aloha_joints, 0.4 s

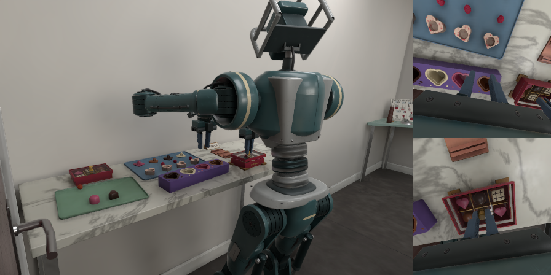R joints 62 40 -78 125 -111 97 73, 335 -118 948, 0 0 -100, 15 -99 0, 15. L joints 82 40 -89 120 83 -90 88, 371 121 996, 0 0 -100, 15 -99 0, 31. Torso joints 465. Base. Camera -606 690 1331, 83 -50 -25, -51 -86 3
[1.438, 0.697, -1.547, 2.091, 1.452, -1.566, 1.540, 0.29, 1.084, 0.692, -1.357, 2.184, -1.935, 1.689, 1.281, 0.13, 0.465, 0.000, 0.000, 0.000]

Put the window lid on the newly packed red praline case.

[1.438, 0.697, -1.547, 2.091, 1.452, -1.566, 1.540, 0.29, 1.061, 0.693, -1.377, 2.169, -1.970, 1.666, 1.270, 0.09, 0.465, 0.000, 0.000, 0.000]
